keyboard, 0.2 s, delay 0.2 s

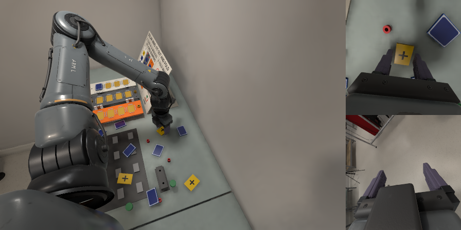R -465 513 -502, -68 59 -44, -13 49 86, 94. L -51 660 436, 0 100 0, 70 0 -71, 51. Base. Head 72 52. Camera 1463, 0 78 62, 100 0 0

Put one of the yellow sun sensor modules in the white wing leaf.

L> f1
